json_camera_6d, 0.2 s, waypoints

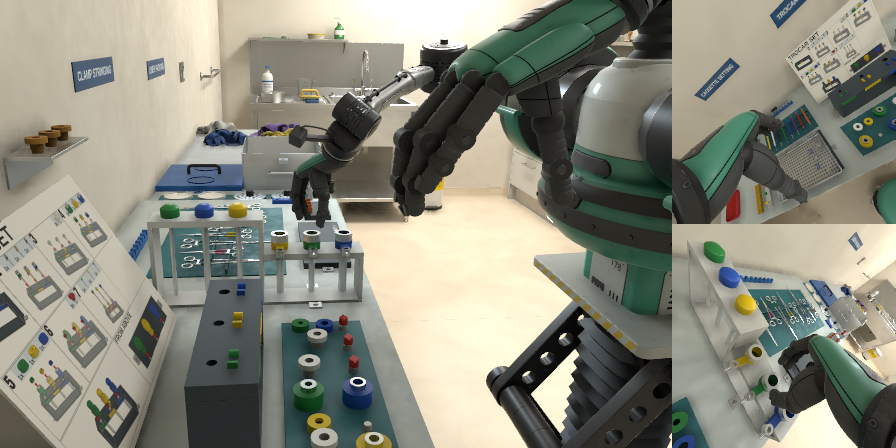R -45 -14 1032, -2 95 32, -59 -27 76, 40, tips 16 19 124, 23 74 125, 6 75 125, -10 40 66, -22 39 59. L 109 -24 405, -2 95 32, 99 -2 11, 96, tips 15 12 123, 21 -106 124, 4 -106 125, -13 -107 122, -28 -104 102. Base. Camera 483, 2 -95 -32
{"right": {"position": [-0.045, -0.014, 1.032], "rotation": [-0.804, 0.175, -0.569, -0.595, -0.271, 0.757], "gripper": 0.040, "thumb": [0.016, 0.019, 0.124], "index": [0.023, 0.074, 0.125], "middle": [0.006, 0.075, 0.125], "ring": [-0.010, 0.040, 0.066], "little": [-0.022, 0.039, 0.059]}, "left": {"position": [0.109, -0.024, 0.405], "rotation": [-0.109, -0.322, 0.941, 0.994, -0.018, 0.108], "gripper": 0.096, "thumb": [0.015, 0.012, 0.123], "index": [0.021, -0.106, 0.124], "middle": [0.004, -0.106, 0.125], "ring": [-0.013, -0.107, 0.122], "little": [-0.028, -0.104, 0.102]}, "base": [0.000, 0.000, 0.000]}

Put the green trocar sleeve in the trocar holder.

{"right": {"position": [-0.046, -0.002, 1.037], "rotation": [-0.803, 0.175, -0.570, -0.596, -0.271, 0.756], "gripper": 0.035, "thumb": [0.016, 0.021, 0.124], "index": [0.024, 0.073, 0.125], "middle": [0.006, 0.075, 0.125], "ring": [-0.010, 0.041, 0.066], "little": [-0.021, 0.039, 0.059]}, "left": {"position": [0.109, -0.024, 0.405], "rotation": [-0.108, -0.322, 0.941, 0.994, -0.018, 0.108], "gripper": 0.096, "thumb": [0.015, 0.012, 0.123], "index": [0.021, -0.106, 0.124], "middle": [0.004, -0.106, 0.125], "ring": [-0.013, -0.107, 0.122], "little": [-0.028, -0.104, 0.102]}, "base": [0.000, 0.000, 0.000]}
